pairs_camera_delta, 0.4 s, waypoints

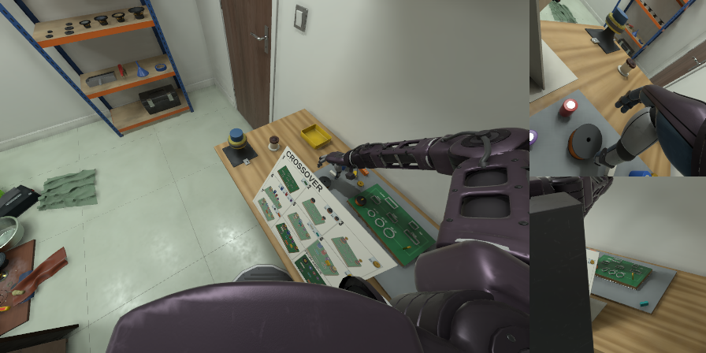R 261 -24 730, 0 54 84, -66 -63 40, 70, tips 13 -2 104, 20 81 105, 6 80 105, -8 34 55, -18 33 50. Base. Camera 706, 0 -54 -84

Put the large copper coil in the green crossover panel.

position x=+4 y=+42 z=+44 rotation rx=+0.0 ry=+0.1 rz=+0.1 grip=+1 index index_x=+0 index_y=+0 index_z=+0 middle middle_x=+0 middle_y=+0 middle_z=+0 ring ring_x=+0 ring_y=+0 ring_z=-1 little little_x=+0 little_y=+0 little_z=+0 | base forward=+0 left=+0 turn_left=+0.0
